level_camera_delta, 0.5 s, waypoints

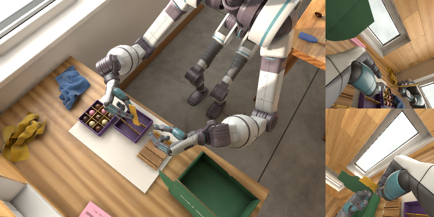R -122 831 405, 79 19 -58, -58 -5 -81, 0, tips 21 51 153, 24 68 155, 9 56 78. L -25 857 338, -84 9 54, 52 -17 84, 4, tips 21 -40 153, 24 -76 155, 9 -54 93. Base. Camera 1038, 0 89 46, 100 0 0

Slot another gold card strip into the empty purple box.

R486514520491464574500t502508498i501491497m500500500 L547526493460499447500t500501500i500500500m500500500 B500500500
